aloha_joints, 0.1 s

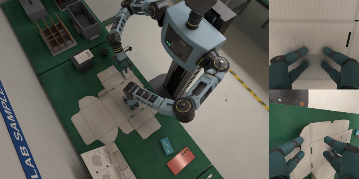R joints 9 63 -25 126 89 -72 -52, 351 -155 77, -2 60 -80, -3 80 60, 42, tips 19 -30 131, 19 28 131, -19 28 131, -19 -30 131. L joints 87 21 -110 92 -94 69 164, 451 52 16, 0 1 -100, -4 100 1, 31, tips 18 26 130, 19 -21 129, -19 -21 129, -19 24 130. Torso joints 683. Base. Camera 663 366 1102, -24 -32 -91, -83 56 2
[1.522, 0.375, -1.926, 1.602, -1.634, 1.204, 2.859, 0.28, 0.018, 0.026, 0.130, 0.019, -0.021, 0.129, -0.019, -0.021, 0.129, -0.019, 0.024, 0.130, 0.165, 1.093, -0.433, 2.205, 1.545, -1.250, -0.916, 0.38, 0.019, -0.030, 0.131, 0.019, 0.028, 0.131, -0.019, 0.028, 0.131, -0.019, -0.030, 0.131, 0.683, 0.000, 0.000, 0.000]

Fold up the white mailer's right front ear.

[1.510, 0.373, -1.932, 1.592, -1.641, 1.190, 2.855, 0.34, 0.018, 0.027, 0.131, 0.019, -0.027, 0.131, -0.019, -0.027, 0.131, -0.019, 0.026, 0.131, 0.239, 1.014, -0.482, 2.233, 1.506, -1.283, -0.823, 0.32, 0.019, -0.025, 0.130, 0.019, 0.028, 0.131, -0.019, 0.028, 0.131, -0.019, -0.024, 0.130, 0.682, 0.000, 0.000, 0.000]
